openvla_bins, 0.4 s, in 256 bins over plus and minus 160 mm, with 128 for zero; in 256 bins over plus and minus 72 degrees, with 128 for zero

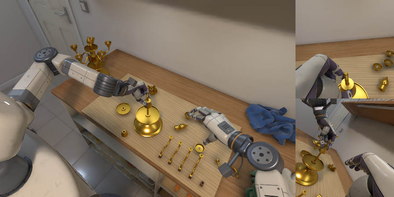R 187 108 595, -26 23 94, -43 -90 10, 96, tips 15 -12 123, 21 106 124, 4 106 125, -13 107 122, -28 104 102. L -3 11 729, 51 69 52, -35 71 -60, 7, tips 15 -31 124, 16 -61 125, 7 -45 63, -10 -43 56, -22 -42 51. Base. Camera 1603, -1 -67 -74

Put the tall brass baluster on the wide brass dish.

128 128 128 128 128 128 255 128 128 128 128 128 128 128 128 128 128 128 128 128 128 128 128 156 157 127 128 128 0 129 127 127 128 128 128 128 128 128 128 128 128 128 128 128 128 128 128
